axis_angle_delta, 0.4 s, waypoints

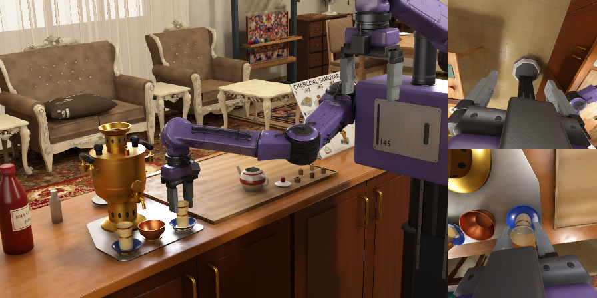R 558 -440 1003, 0 0 -100, -100 0 0, 43. L 560 170 1409, 0 0 -100, 0 -100 0, 94. Base. Camera 1624 877 1684, -65 -70 -29, -72 69 -3

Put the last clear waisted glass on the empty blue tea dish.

right position: 0.0 0.0 0.0; gripper: 5.4
left position: 0.0 0.0 0.0
base: 0.0 0.0 0.0
